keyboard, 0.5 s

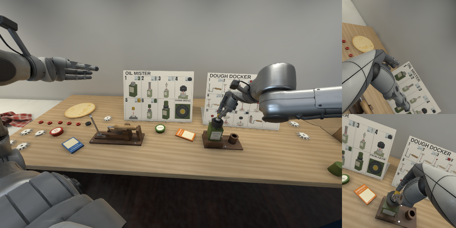R 211 314 428, -30 95 5, 16 0 99, 2, tips 17 39 134, 17 64 135, 7 48 68, -11 47 60. L -298 136 470, 75 24 62, 66 -32 -68, 104, tips 9 10 133, 25 -112 135, 6 -113 135, -11 -113 131. Base. Camera 494, 0 59 81, 100 0 0

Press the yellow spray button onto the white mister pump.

R> a1 f9 x2 thumb 0 0 -1
